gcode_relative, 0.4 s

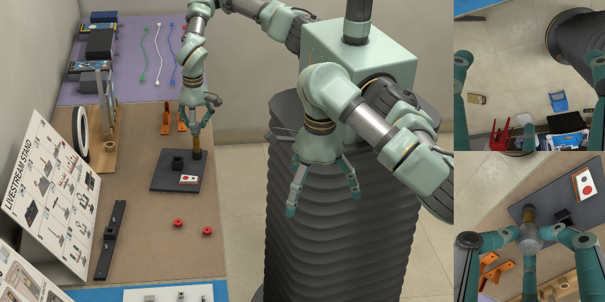R 345 -322 935, 0 0 -100, 100 7 0, 28, tips 0 -22 145, 19 11 145, -19 12 145. L 304 349 1189, 0 0 -100, 0 -100 0, 142, tips 0 82 147, 71 -41 147, -71 -41 147. Base. Camera 783 1168 1959, -28 -76 -59, -94 35 -1

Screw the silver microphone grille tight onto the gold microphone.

T1 G91 G1 X-0.5 Y0.4 Z-6.3 A0.0 B0.0 C0.0 S13.4
